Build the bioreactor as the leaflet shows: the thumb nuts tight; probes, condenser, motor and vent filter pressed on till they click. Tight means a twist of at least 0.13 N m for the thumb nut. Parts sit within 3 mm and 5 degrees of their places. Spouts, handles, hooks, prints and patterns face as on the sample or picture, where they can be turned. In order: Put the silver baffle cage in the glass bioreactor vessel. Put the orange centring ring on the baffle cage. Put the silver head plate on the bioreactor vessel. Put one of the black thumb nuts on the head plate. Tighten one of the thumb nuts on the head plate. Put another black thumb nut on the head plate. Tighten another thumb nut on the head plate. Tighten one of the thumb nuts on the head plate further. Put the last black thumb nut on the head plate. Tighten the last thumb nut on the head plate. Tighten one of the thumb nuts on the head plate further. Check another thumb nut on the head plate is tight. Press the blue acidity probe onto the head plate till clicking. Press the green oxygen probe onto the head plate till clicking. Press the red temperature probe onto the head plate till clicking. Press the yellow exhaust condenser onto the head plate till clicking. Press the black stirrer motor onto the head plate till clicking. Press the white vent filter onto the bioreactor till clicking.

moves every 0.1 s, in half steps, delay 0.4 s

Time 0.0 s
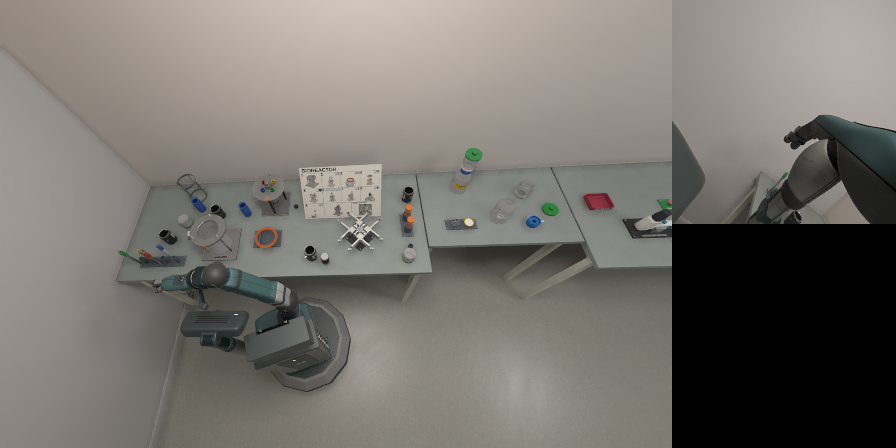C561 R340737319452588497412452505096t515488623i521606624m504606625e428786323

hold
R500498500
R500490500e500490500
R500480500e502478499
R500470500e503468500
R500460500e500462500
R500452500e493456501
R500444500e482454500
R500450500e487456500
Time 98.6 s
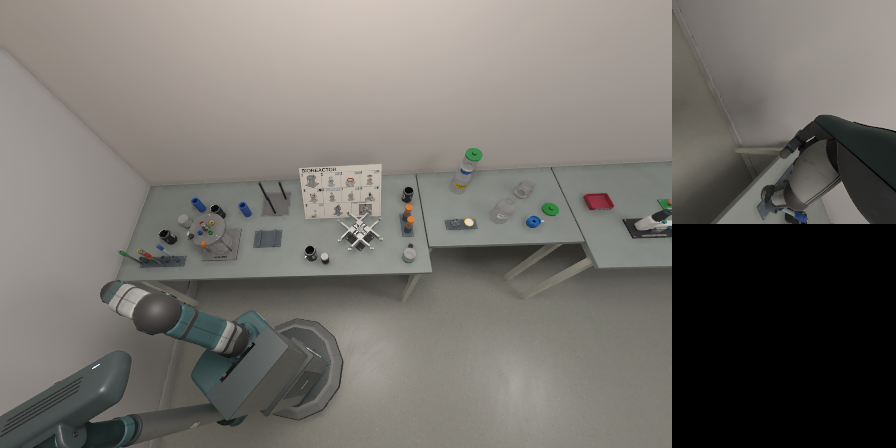C561 R286768322513592536405522479028t515517624i515576626m507544574e378669287

B499500485
B499500479
B499500475
R498500501 B498500470
B497500466
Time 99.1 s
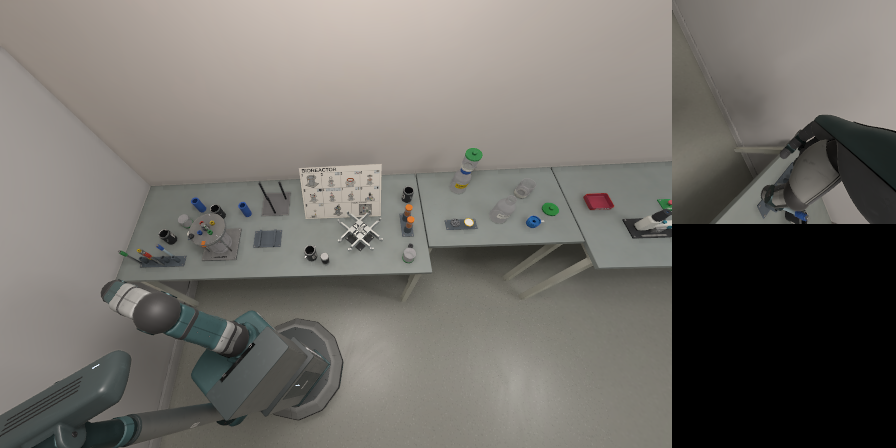C561 R287768322513592536405522480028t515517624i515576626m507544574e379669287

B497500461
B497500457
R501500502 B497500452
B497500448
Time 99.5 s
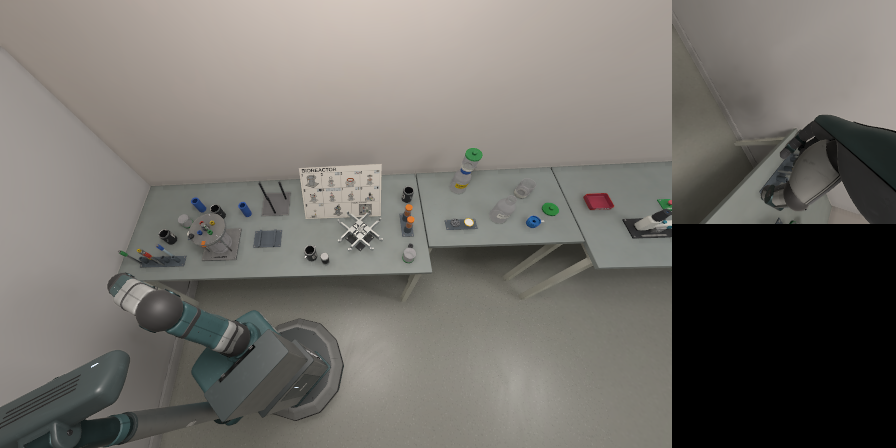C561 R291768331516592535403522487028t515517624i515576626m507544574e380669288

B497500444
B496500440
B495500436
B495500433
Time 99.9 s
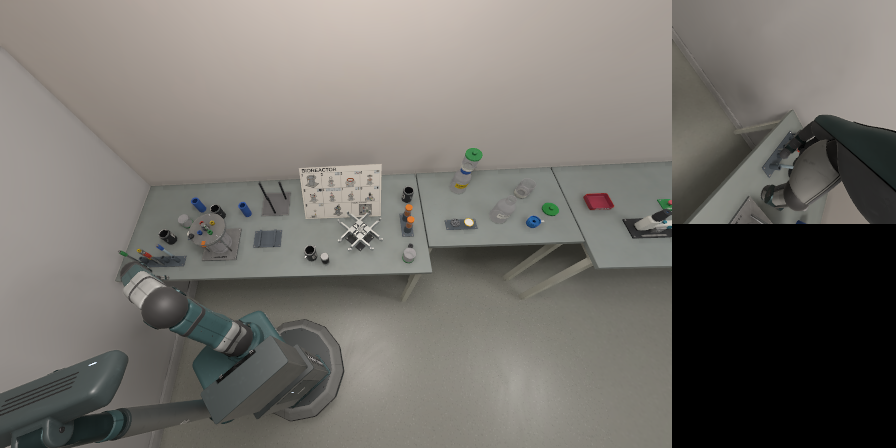C561 R299768341519592533402522497028t515517624i515576626m507544574e383669290

B496500430
R501500502 B496500427
B495500424
B494500421
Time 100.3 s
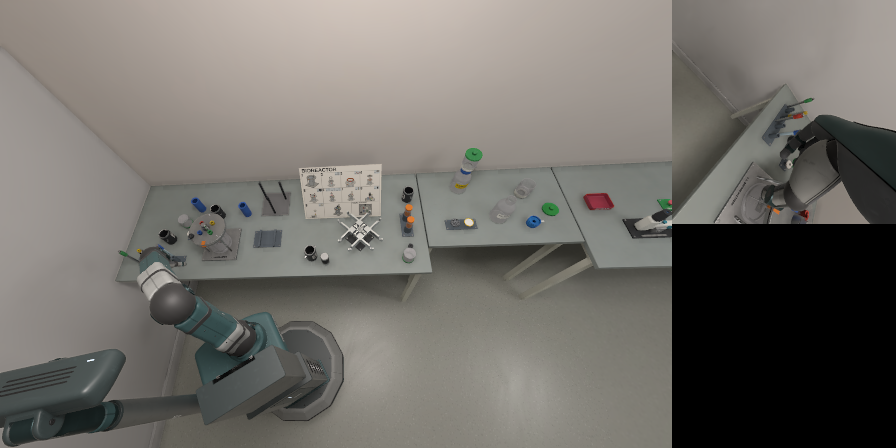C561 R315768359526592529404522516028t515517624i515576626m507544574e388669292

B494500419
B495500417
B495500415
R501500502 B494501413
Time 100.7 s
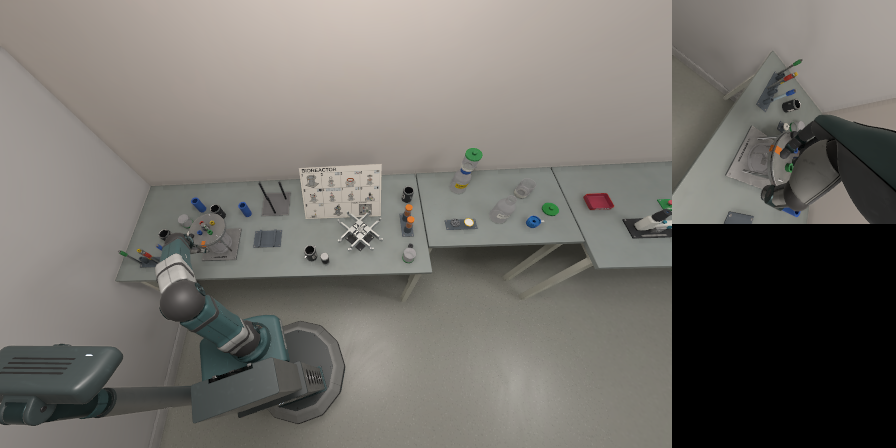C561 R337768375531592523409522536028t515517624i515576626m507544574e394669294

B494500412
B494500412
B494500411
B494501410
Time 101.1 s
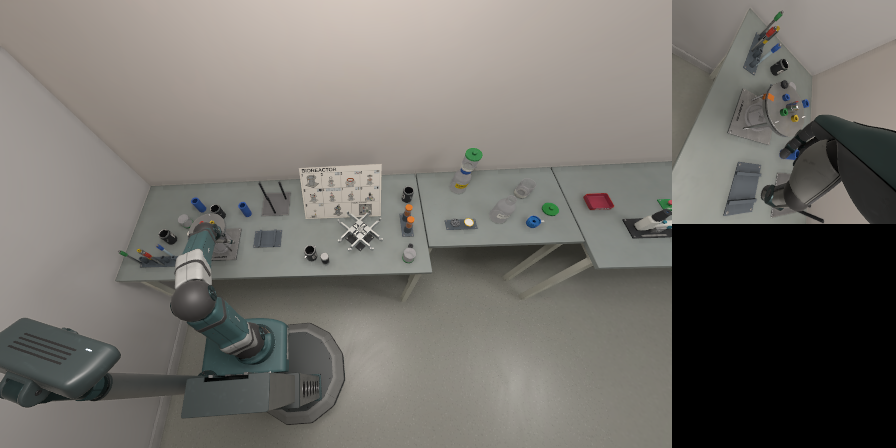C561 R362768385535592516419522554028t515517624i515576626m507544574e401669294

B494501409
B494501410
B494500411
B494500412
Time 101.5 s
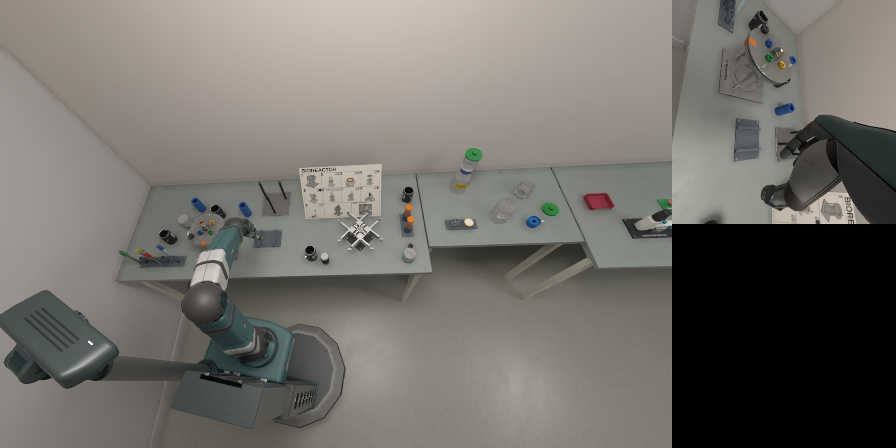C561 R393768390538592506436522573028t515517624i515576626m507544574e408669292

B494500413
B494500414
B494500416
B495500418
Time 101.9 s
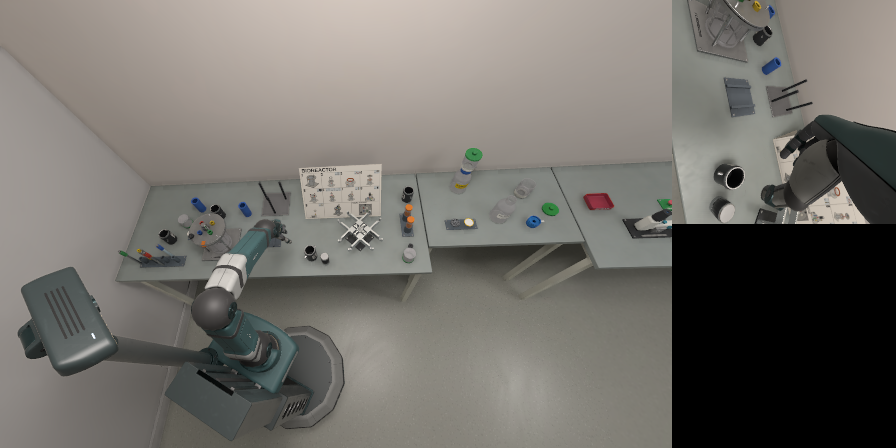C561 R430768386538592495460522589028t515517624i515576626m507544574e414669288

B495500420
B495500423
B495500425
B495500428
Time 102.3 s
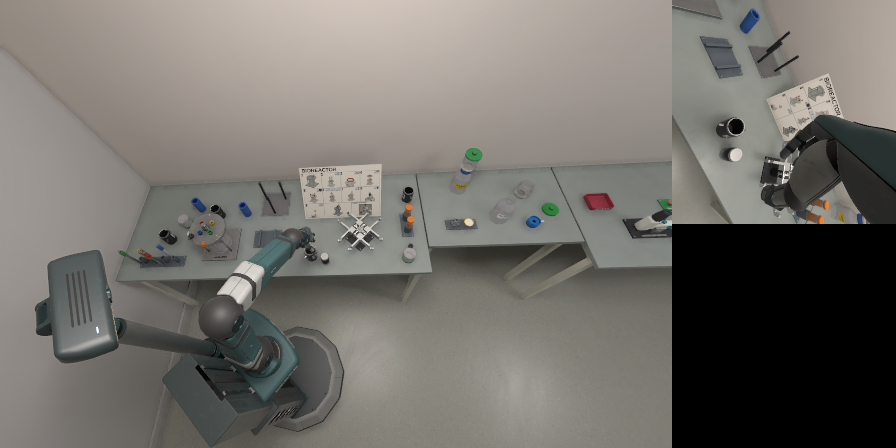C561 R459768373536592485484522596028t515517624i515576626m507544574e420669283

R500500500 B495500432
B495500436
B496500439
B496500443
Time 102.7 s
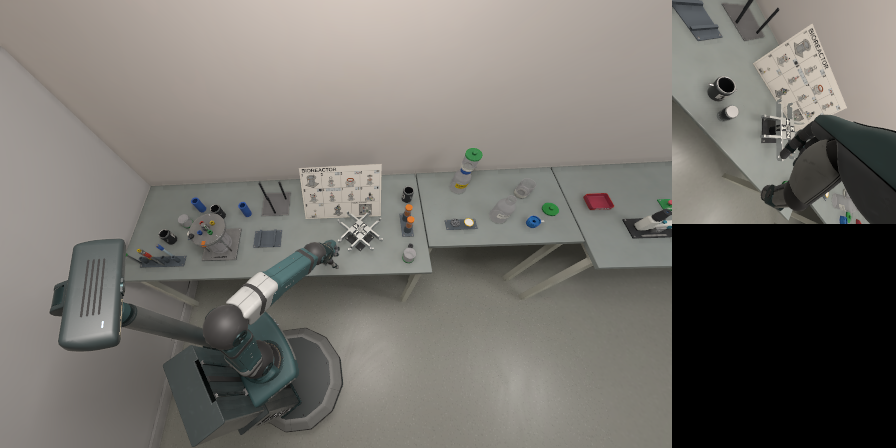C561 R482768357532592478506522597028t515517624i515576626m507544574e423669278

B496500447
R500500500 B497500451
B497500455
B497500460
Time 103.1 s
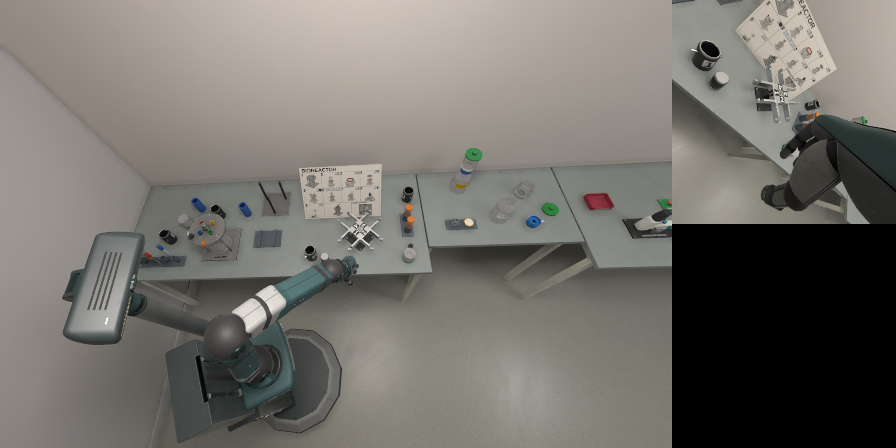C561 R498768339527592472525522594028t515517624i515576626m507544574e425669273

R500500500 B497500465
B498500470
B498500474
R500500500 B499500479
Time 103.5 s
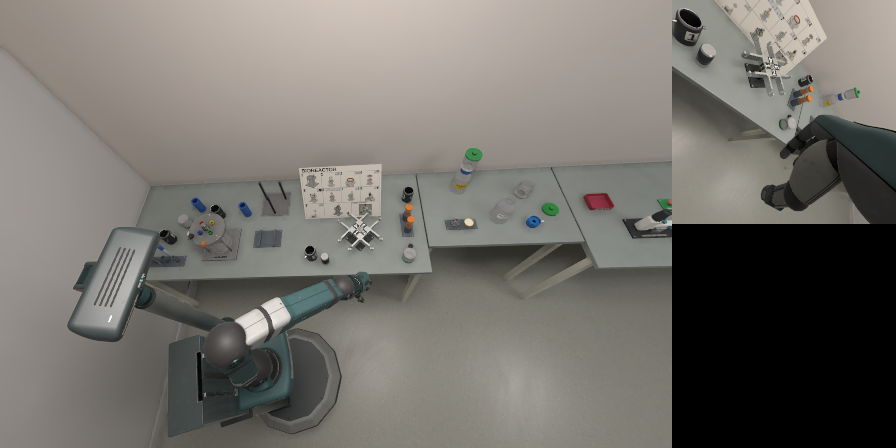C561 R508768323522592468538522590028t515517624i515576626m507544574e426669268

B499500484
R498500501 B499500490
B499500495
B501500498
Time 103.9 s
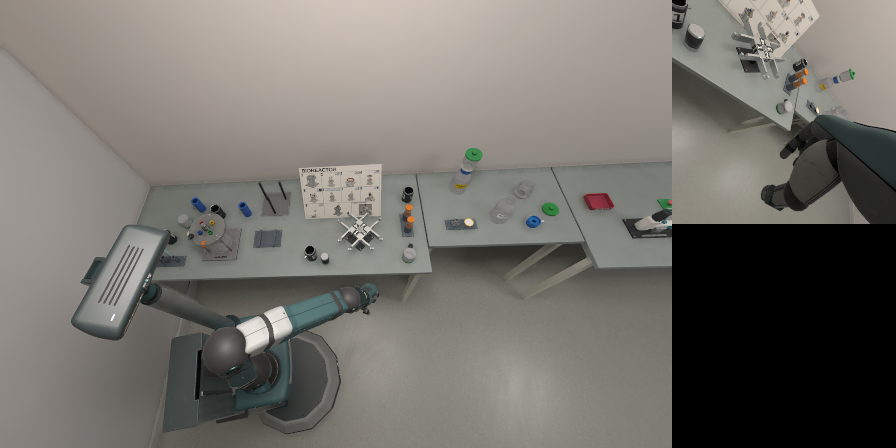C561 R513768313519592466546522586028t515517624i515576626m507544574e426669266

B505500499
B510500500
R503500500 B515500500
B520500500
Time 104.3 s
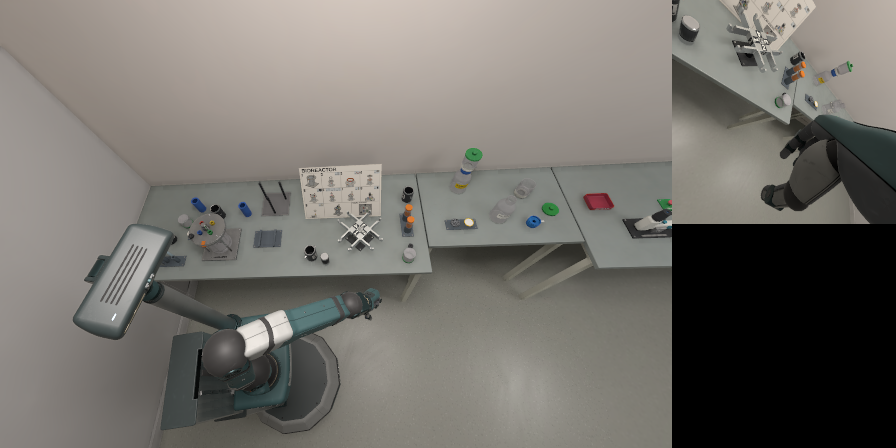C561 R514768309518592466549522584028t515517624i515576626m507544574e426669265

B526500500
B531500500
B535500499
B540500498
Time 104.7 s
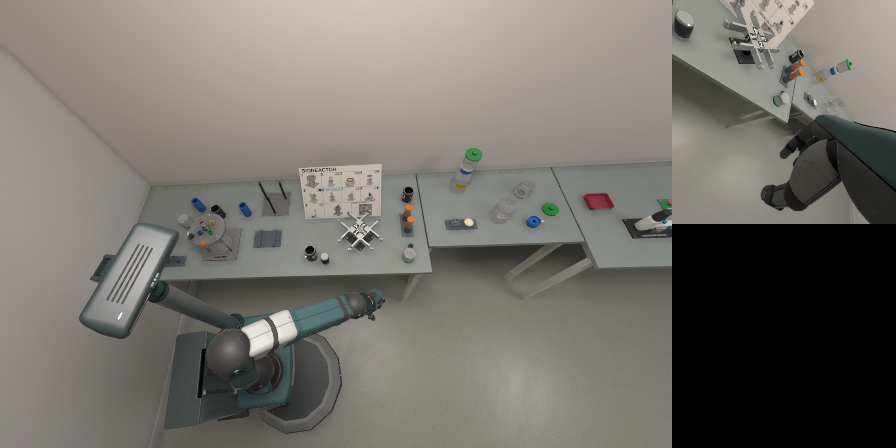C561 R517768309518592466550522584028t515517624i515576626m507544574e429669265

B544500498
B549500497
B553500496
B556500496
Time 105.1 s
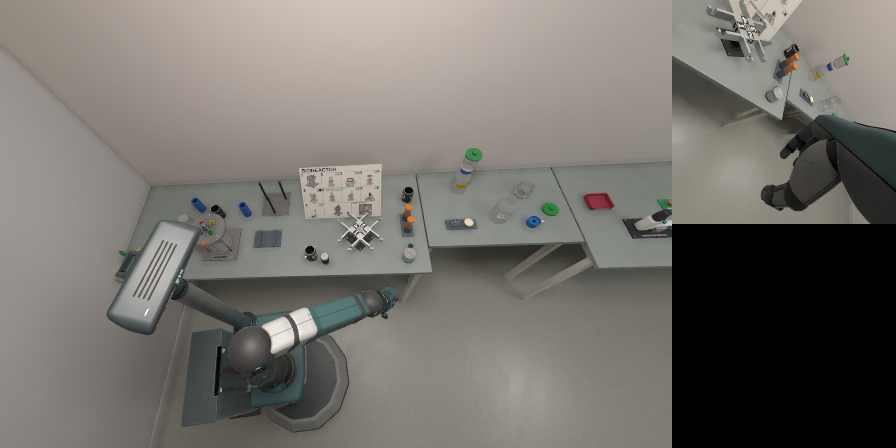C561 R530768310518592466550522584028t515517624i515576626m507544574e442669267

B560500496
B563500495
B566500495
B568500495
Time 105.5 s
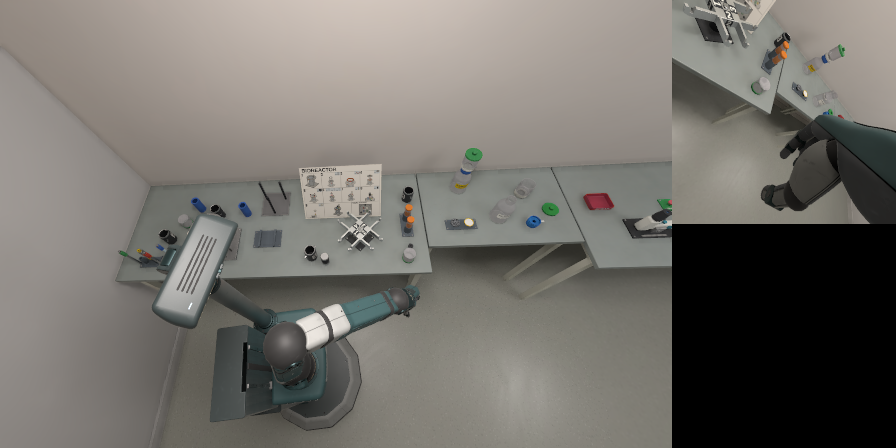C561 R551768312517592466551522583028t515517624i515576626m507544574e462669269

B571500494
B572500494
B574500494
B575499494
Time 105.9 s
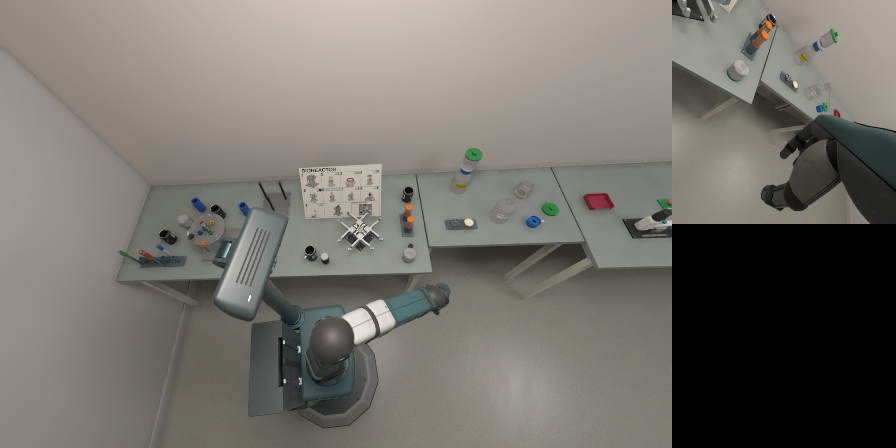C561 R578768313517592465552522583028t515517624i515576626m507544574e489669272

B577499494
B576500496
B577500496
B577500494
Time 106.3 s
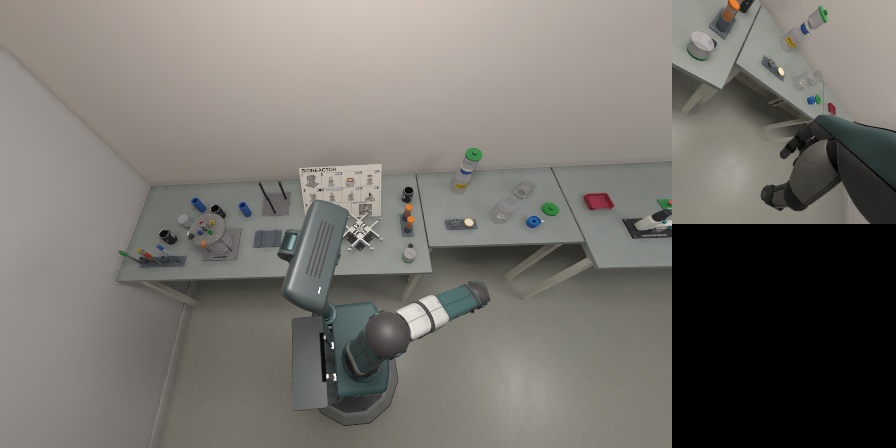C561 R609768315516592465553522582028t515517624i515576626m507544574e519669275

B576499494
B575499495
B573500495
B571500496
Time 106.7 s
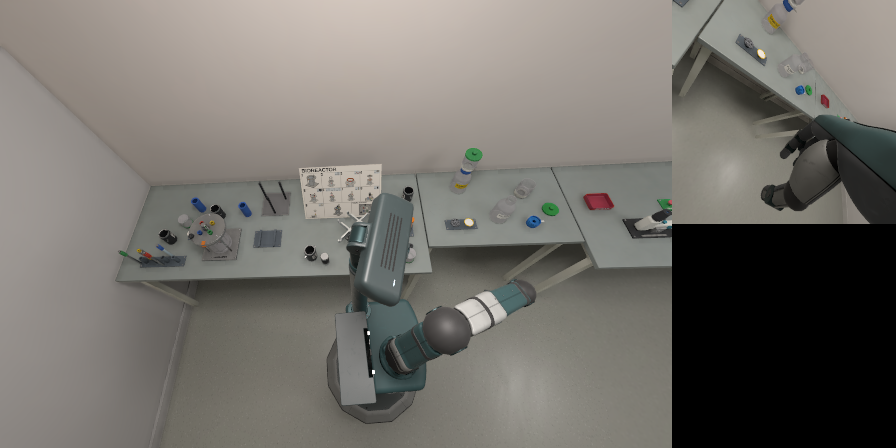C561 R642768316516592465554522581028t515517624i515576626m507544574e552669277

B570500495
B567500495
B564500495
B561499495
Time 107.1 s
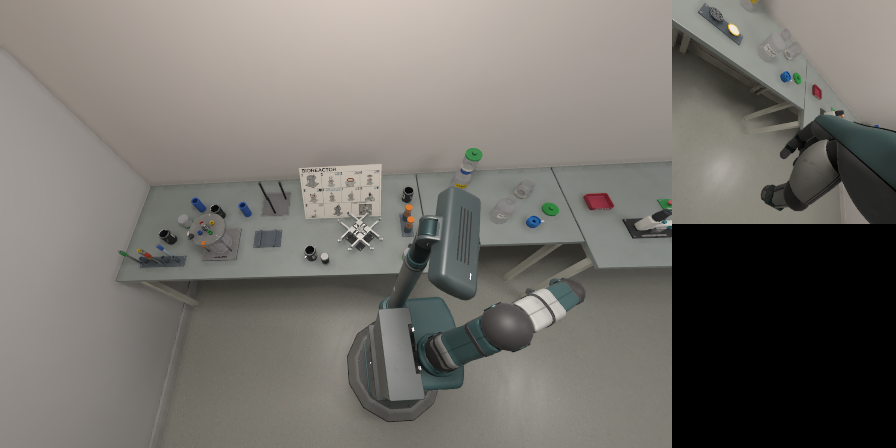C561 R675768316515592465556522580028t515517624i515576626m507544574e584669279

B559499495
B555500497
B550500498
B546500497
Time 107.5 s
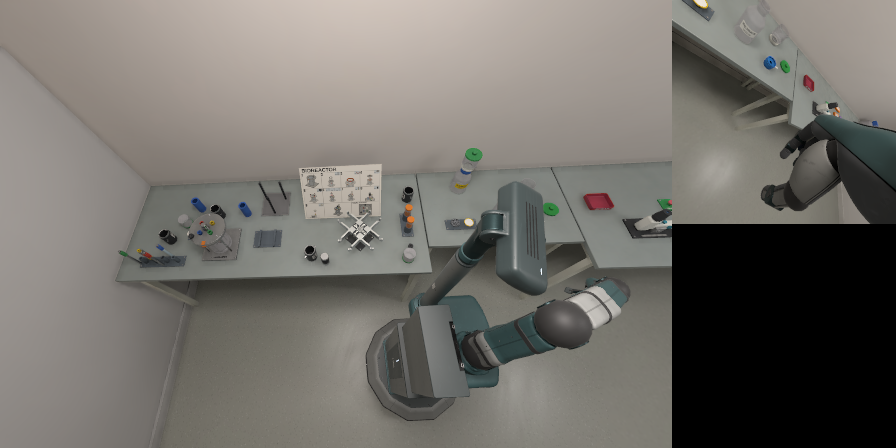C561 R704768316515592464557522579028t515517624i515576626m507544574e612669280

B542500497
B537500498
B532500497
B528500497
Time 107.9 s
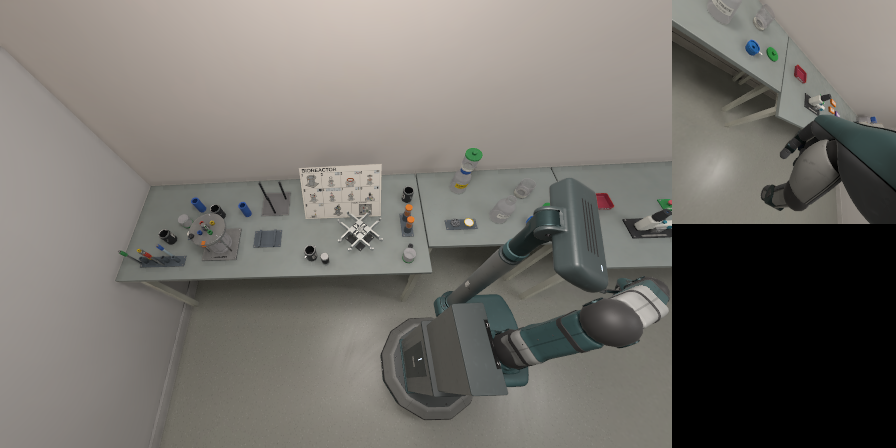C561 R726769316514592464558522579028t515517624i515576626m507544574e636669281

B523500498
B518500499
B512500499
B507500500
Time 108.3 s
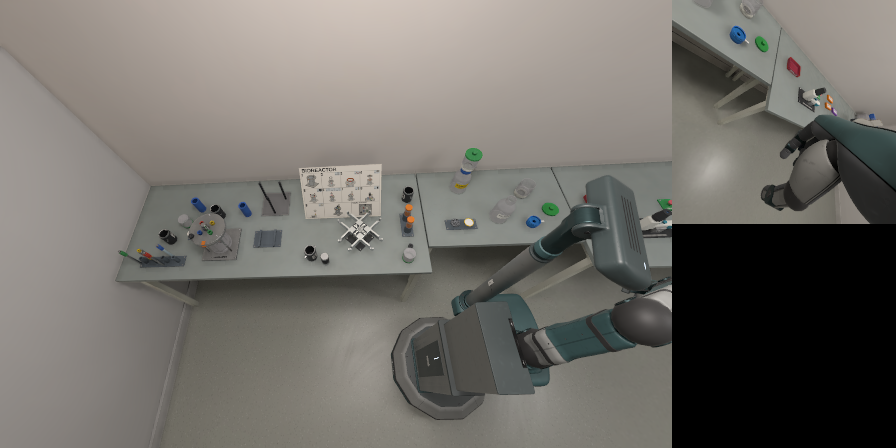C561 R743769315514592464558522578028t515517624i515576626m507544574e652669281

hold
B502500504
B504500509
B507500515
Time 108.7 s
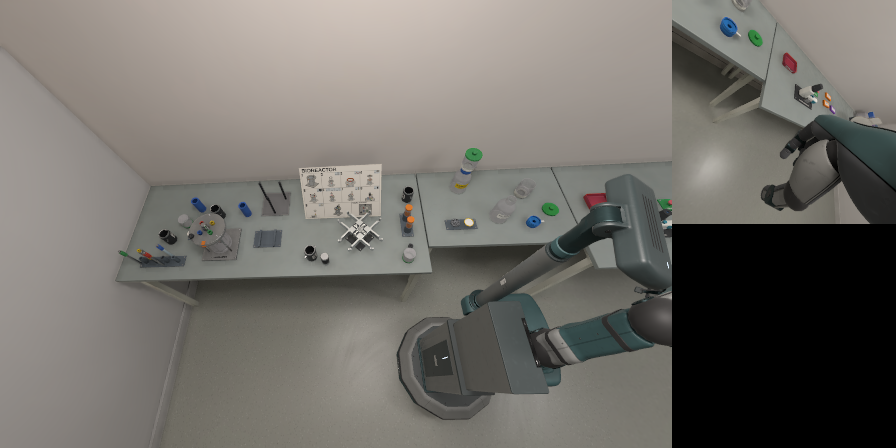C561 R753768315514592464559522578028t515517624i515576626m507544574e660669281

B509500520
B511500526
B513500532
B516500537
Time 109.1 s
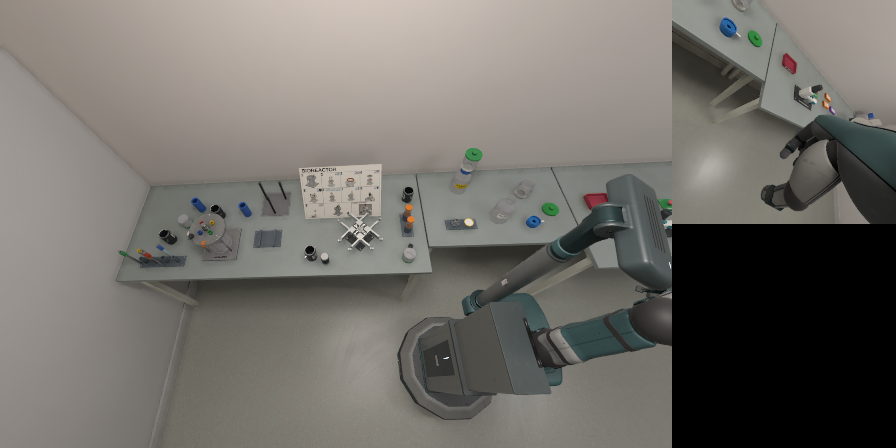C561 R754768316514592464558522579028t515517624i515576626m507544574e662669282

R501500502 B518501541
B521501546
R498500501 B523501551
B524501555
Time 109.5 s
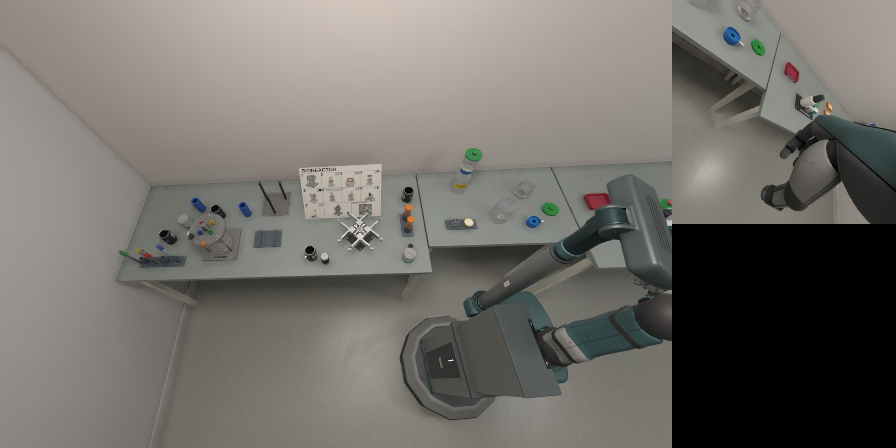C561 R755768324516592465553522582028t515517624i515576626m507544574e666669284

B526501559
B528502564
B530502568
B531502570
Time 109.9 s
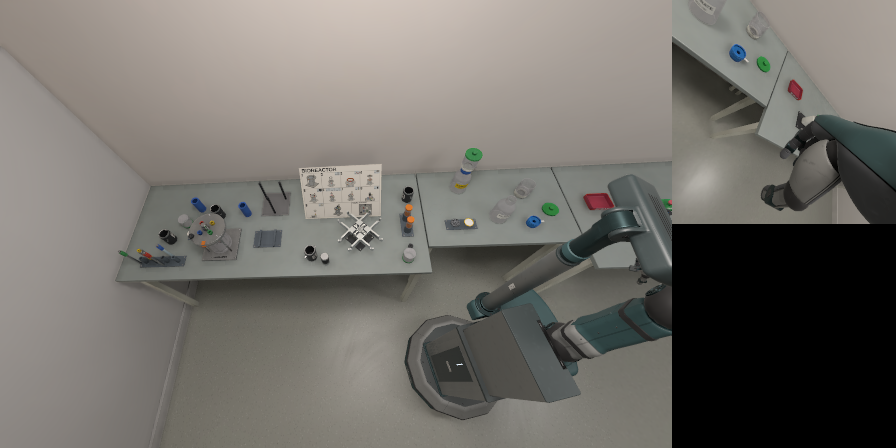C561 R756768340521592467542522588028t515517624i515576626m507544574e673669289

R498500501 B533502573
B534502577
B535503580
B536503582
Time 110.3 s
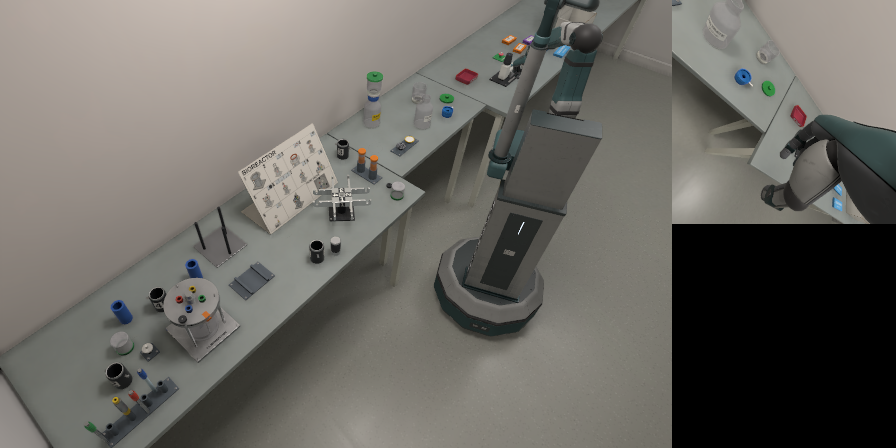C549 R722802733538592500449522583028t515517624i515576626m507544574e720702636

B537503583
B538503584
B539503586
B539503588
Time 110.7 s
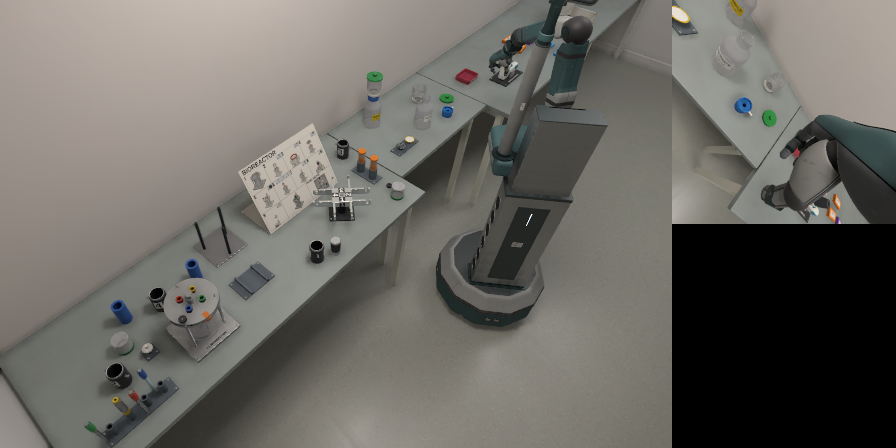C549 R694802747537592509430522568028t515517624i515576626m507544574e716702651

R498500500 B539504588
B539504588
B539504586
B539503585
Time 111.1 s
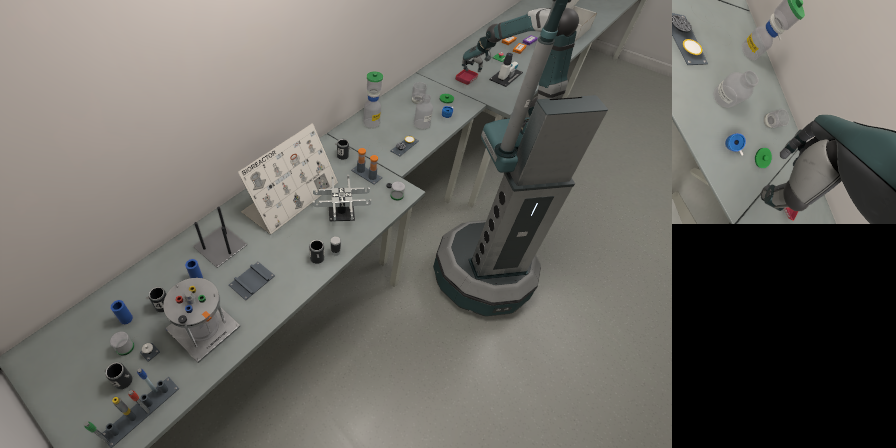C549 R664802753534592518415522548028t515517624i515576626m507544574e709702665

B539503585
B538504585
B538504586
B537504582
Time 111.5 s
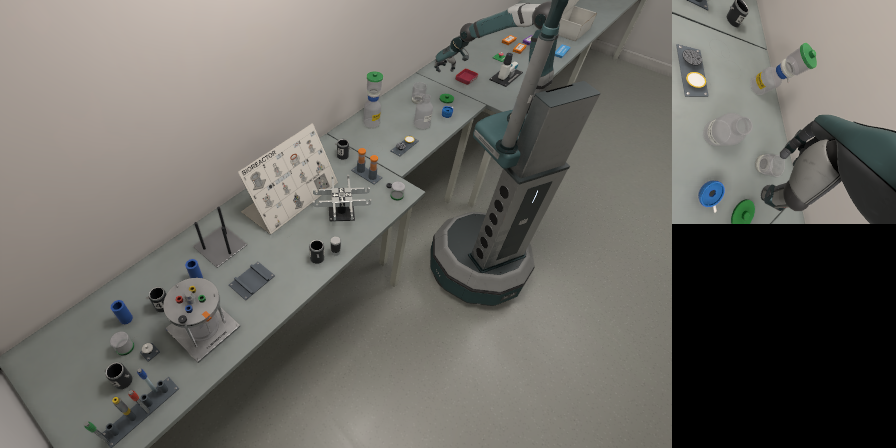C549 R631802750528592527405522524028t515517624i515576626m507544574e697702678

B536503578
B534503575
B533503574
B532503573
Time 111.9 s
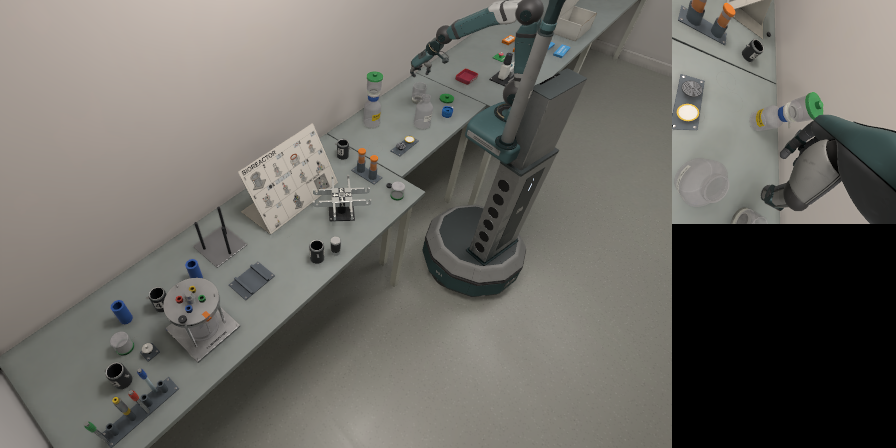C549 R600802740520592533402522499028t515517624i515576626m507544574e683702687

R500500500 B531503568
B529503564
B527503560
B525502555
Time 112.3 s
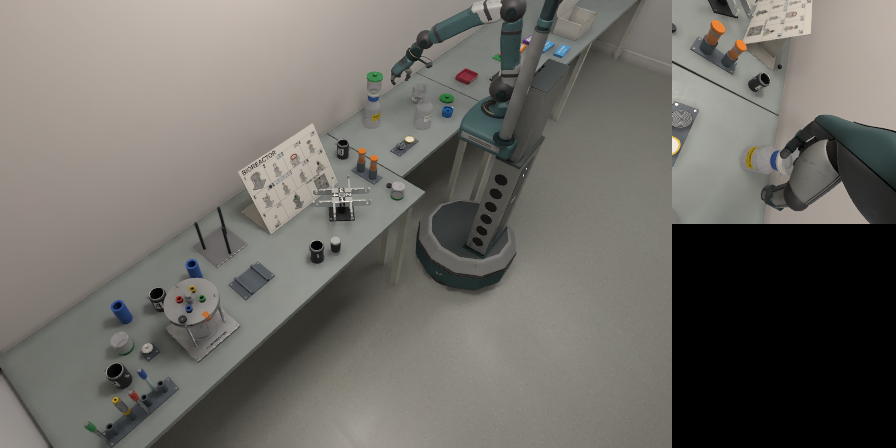C549 R576802725512592537405522477028t515517624i515576626m507544574e669702692

B523502549
B522502546
B520502542
R500500500 B517502537
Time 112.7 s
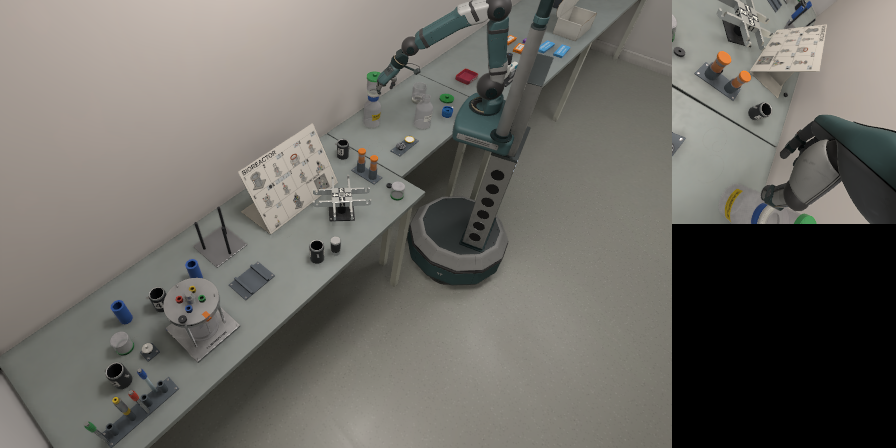C549 R558802707504592538412522458028t515517624i515576626m507544574e656702694

B515502532
B513501528
B510501522
B508501517
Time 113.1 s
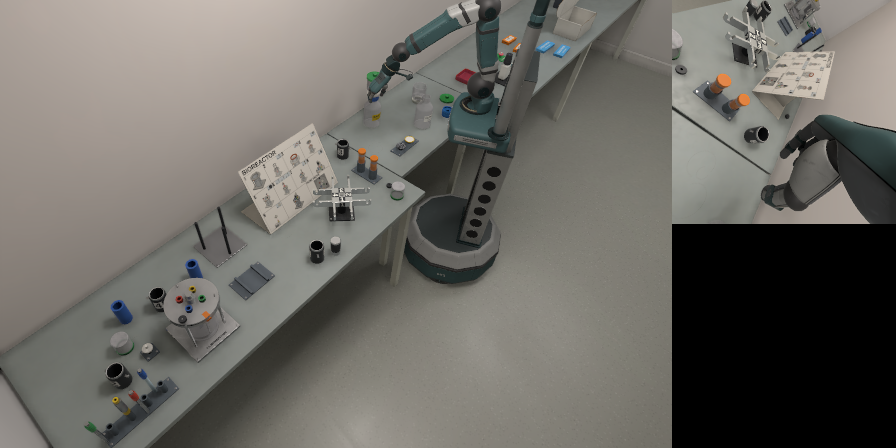C549 R549802694499592538418522447028t515517624i515576626m507544574e646702693

R502498502 B506501514
B503501509
hold
hold
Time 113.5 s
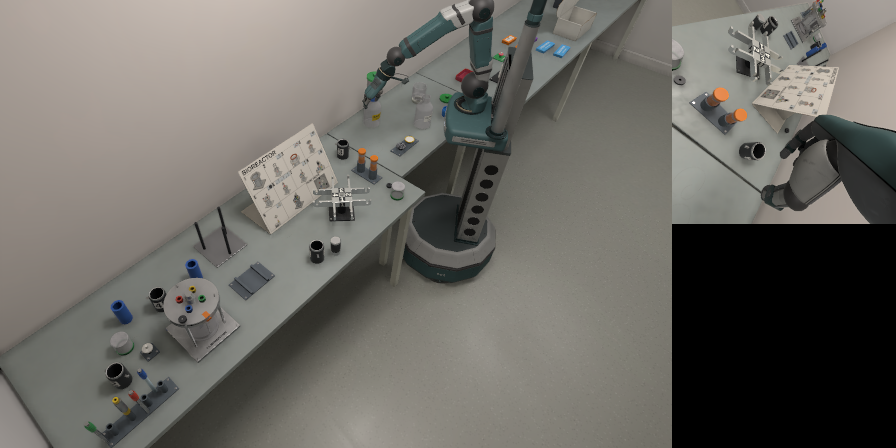C549 R542802683495592538424522439028t515517624i515576626m507544574e641702693

R488512499500498504500t501505500i500494500 B500500500
R470526499501496506500
R452542499503496510500t500504500
R438554499502494514500t500501500i500497500
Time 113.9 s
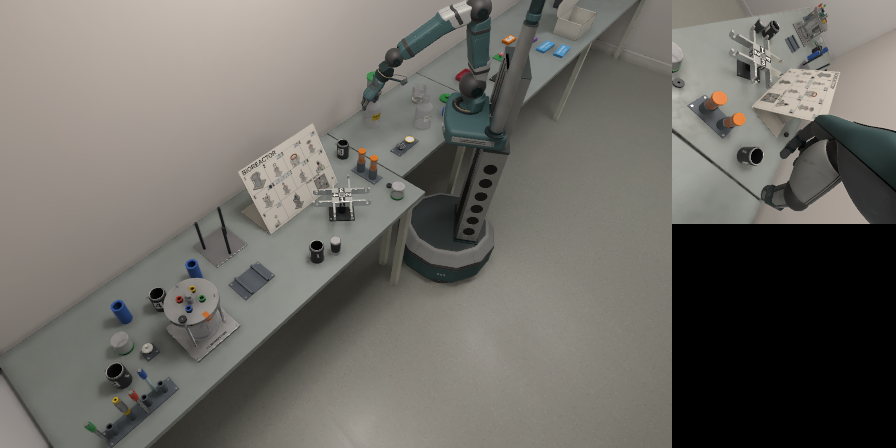C549 R541802680495592538425522437028t515517624i515576626m507544574e639702692

R430564498504492517500t500506499i500493498m500500499
R422570497504492519500t500502500i500497499m499500500
R420572495504492521500i500501500
R420570495506492521500m500500501
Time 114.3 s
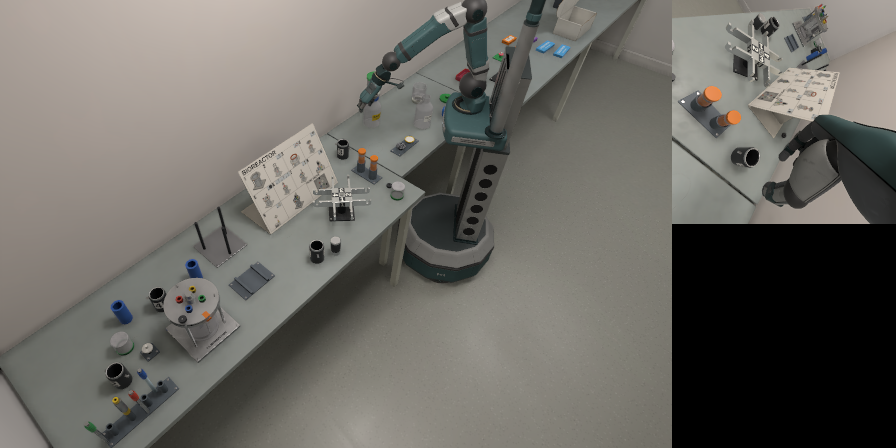C549 R537805680491592539426520436021t515521624i515571626m507544574e633703691

R420570495506492521500
R420570495506492521500
R420570493506492519500
R418568491504492517500
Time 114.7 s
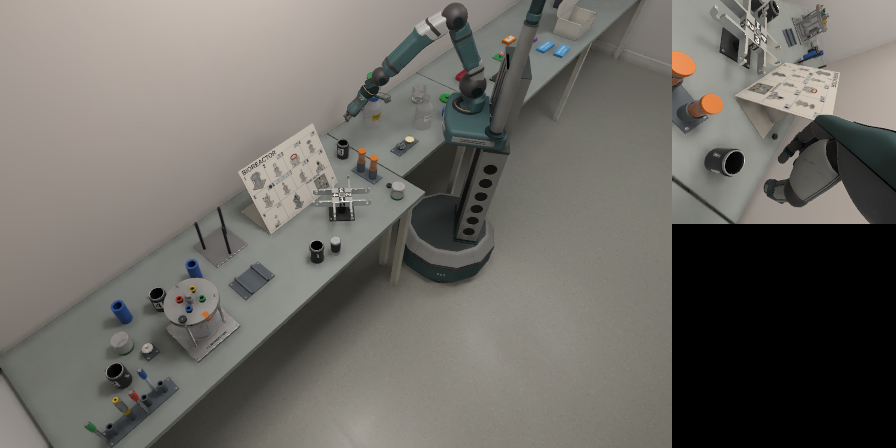C549 R519821680477588540427512432016t515524624i515567625m506544574e614710689

R417568487504494515500
R415568483503494512500
R416564477503494510500
R416562475503494508500
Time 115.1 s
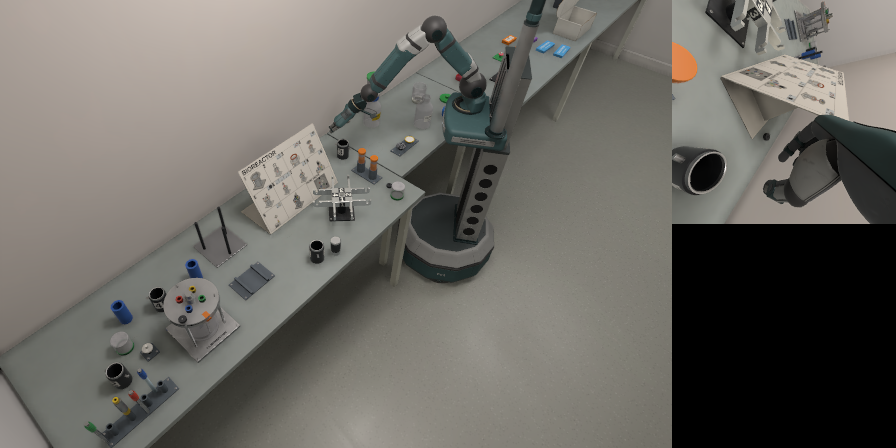C549 R502835679463583542430505429018t515524624i515569625m506544574e597722687

R422556473501496506500
R431550472500496504500
R435542473
R441538473500496502500
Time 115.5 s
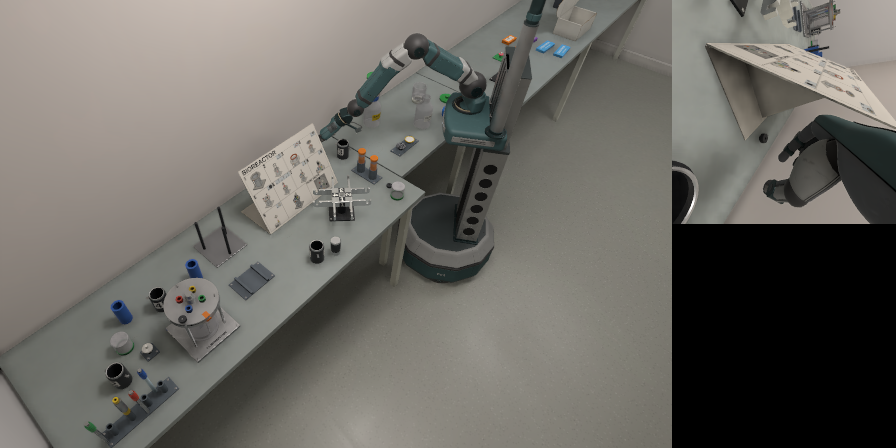C549 R484849675455578543433502426018t515524624i515570625m506544574e582739685

R454530479
R468522484
R483510490
R494504495
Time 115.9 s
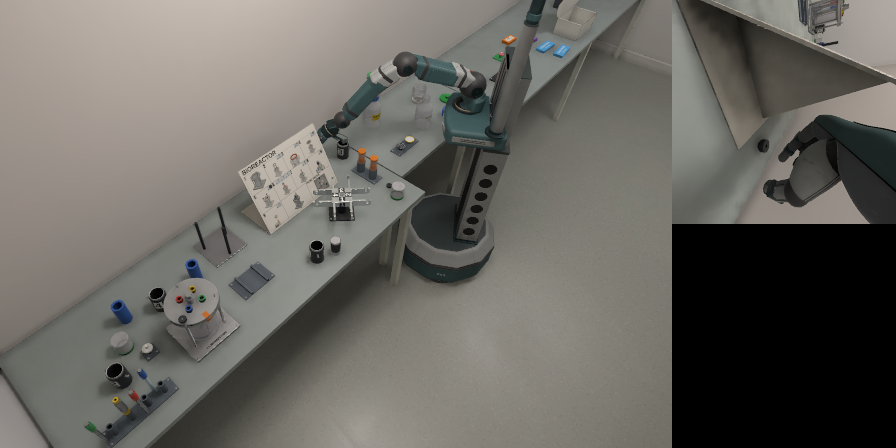C549 R468860670452577542435500424018t515524624i515570625m506544574e574757682

hold
hold
R491506493
R483514486500498500500
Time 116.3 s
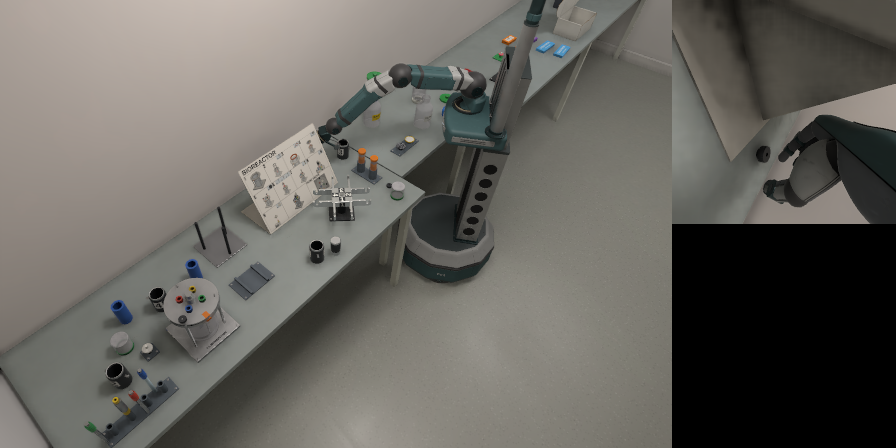C549 R461865667451577541436500424018t515524624i515570625m506544574e571767681

R480526482
R482532482500498500500
R489532487
R497526494
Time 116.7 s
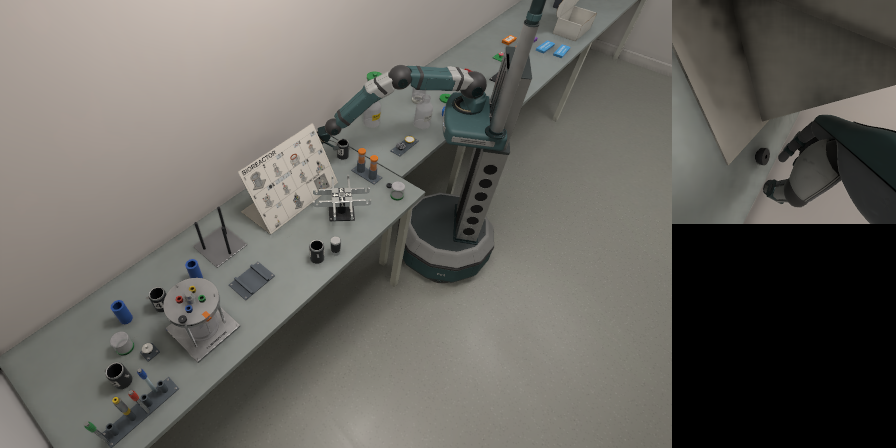C549 R459866666451577541436500423018t515524624i515570625m506544574e570768680

R500514498
hold
hold
Ri499501500
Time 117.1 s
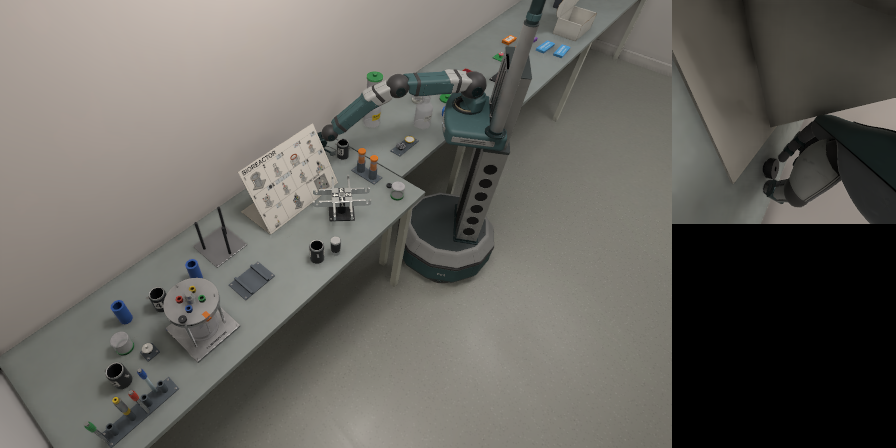C549 R456872663451577540437500423018t515524624i515570625m506544574e569778679

Ri500501500
hold
hold
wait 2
Rt500505500i500496500
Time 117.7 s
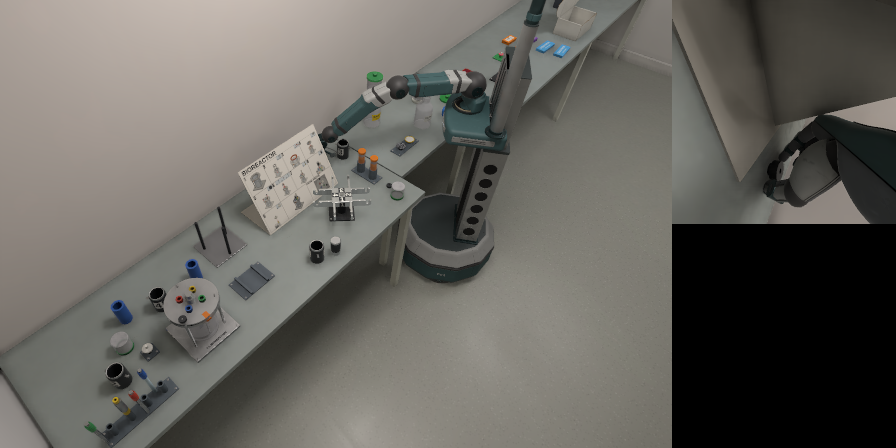C549 R456873663450577540437500423018t515524624i515570625m506544574e569779679

hold
Ri500496500
Rt500504500i500495500
Rt500504500
Ri500495500
Rt500504499i500495499m500500499
Rt501510497i502490497m500500497
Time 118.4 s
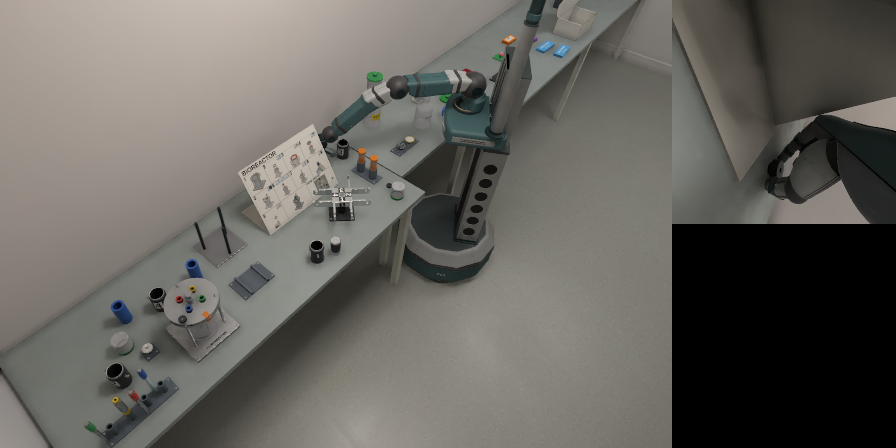C549 R456873663450577540437500423012t515528624i516566625m506544574e569779679

Rt501515495i502485495
Rm500500497
Rt501516495i502484495m500500497
Rm500500497
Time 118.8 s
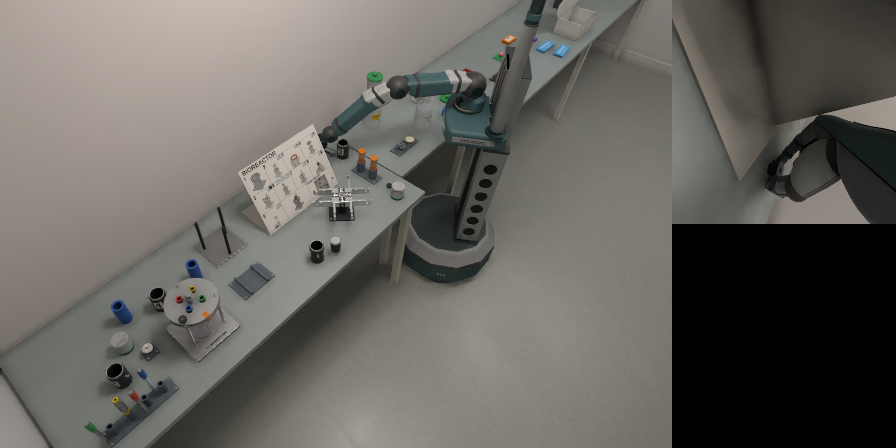C549 R456873663450577540437500423010t515530625i515564626m506544574e569779679

Rm500500497
hold
Rm500500497
R500490502
R500474504
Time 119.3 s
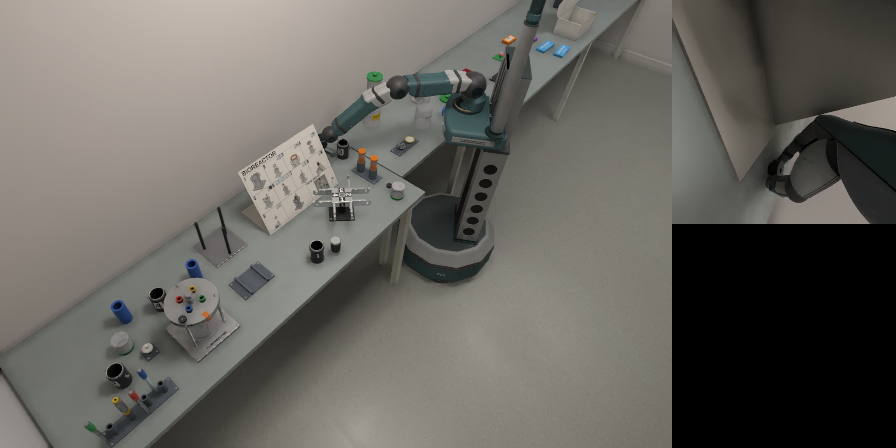C549 R456873663450577540437500423008t515531624i515563625m507544569e569779679

R509462511m500500497
R524458519500502500500
R541458527
R555458530500502500500
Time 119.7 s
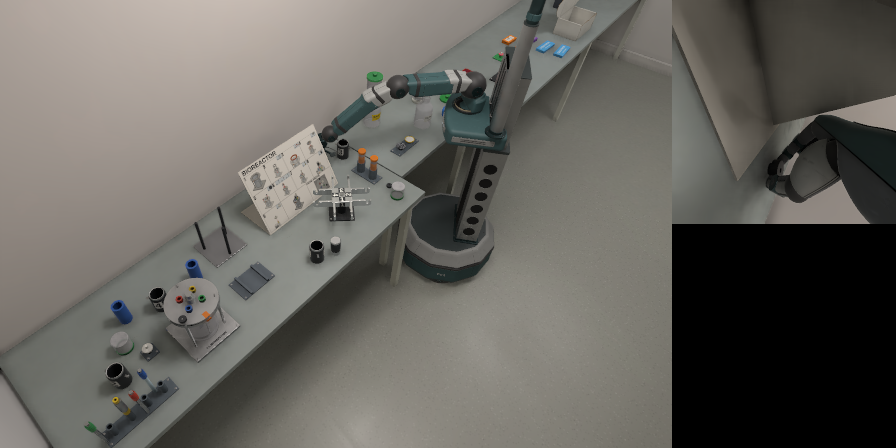C549 R456873663450577541437500423008t515531624i515563625m507544566e569779679

R567454532500504500500
R579446533
R585440532
R587438528500502498500
